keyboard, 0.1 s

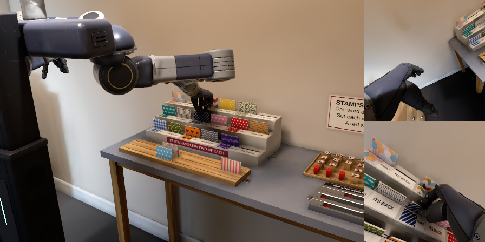R 60 460 1405, 9 98 15, 62 -17 77, 0, tips 15 38 125, 24 53 126, 7 54 126, -10 41 61, -22 40 55. L -537 269 1431, 0 100 0, -48 0 -88, 96, tips 15 12 123, 21 -106 124, 4 -106 125, -13 -107 122, -28 -104 102. Base. Camera 589, -2 33 94, 100 5 0

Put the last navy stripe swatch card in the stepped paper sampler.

R> a1 r9 s1 z6 thumb 0 -1 0 index 1 2 0 middle 0 1 -1
